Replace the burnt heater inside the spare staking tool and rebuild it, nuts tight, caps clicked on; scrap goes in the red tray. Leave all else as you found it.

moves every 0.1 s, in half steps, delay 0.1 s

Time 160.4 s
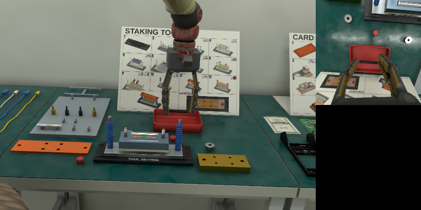C523 R521593475500600500401500487069e479473392

R496510500
R494524499500498500500
R495536497
R498536499
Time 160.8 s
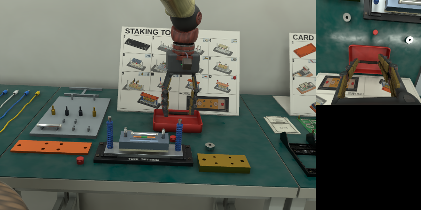C523 R521597475500600499401499487069e479475393

R498530499
R497518498
R497504498
hold
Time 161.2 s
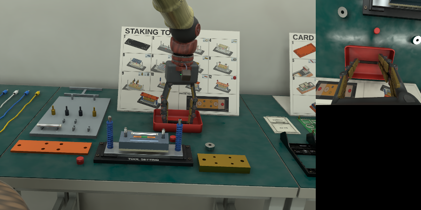C523 R521603475500600499401500487069e480480394

hold
R498500496500500500514
hold
hold
hold
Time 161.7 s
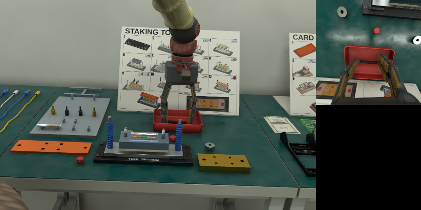C523 R521603475500600500401500487069e480479394

R499498497
hold
R499490497
R498470499
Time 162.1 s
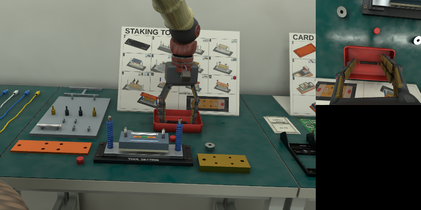C523 R521604475500600500401500487083e480480394

R497450498
R489440496
R476446490
R447454488
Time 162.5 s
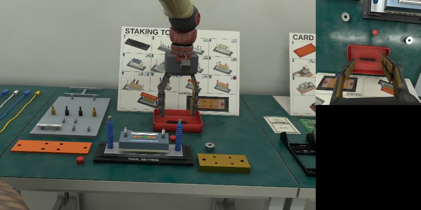C523 R519595474500600500401500487083e478474392

R420458482
R398464476
R391468473
R389476472
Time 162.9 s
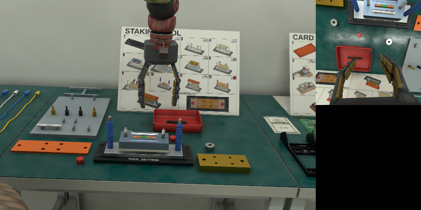C523 R502587471500600500401500487083e470461389

R389480472
R389484472
R389486472
R389488472
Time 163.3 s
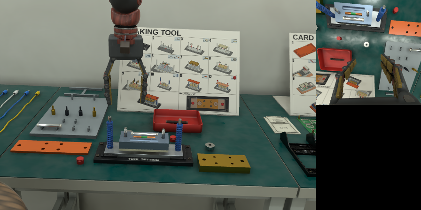C523 R478583465501600500401501487083e457451385

R389490472
R390494471
R389498472
R390502471
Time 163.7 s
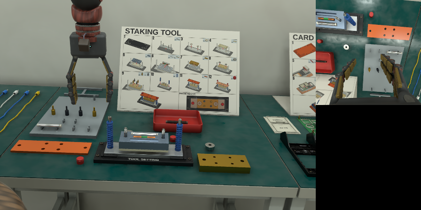C523 R454582460501600500401501487083e444444381

R393506473
R406512475
R421520480
R450520487
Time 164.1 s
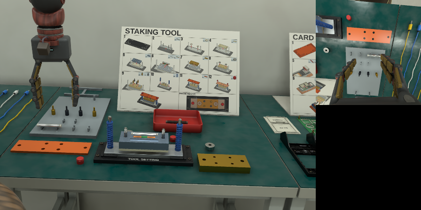C523 R432585455501600500401501487083e433442379

R476520490
R491510495
R499502497
hold
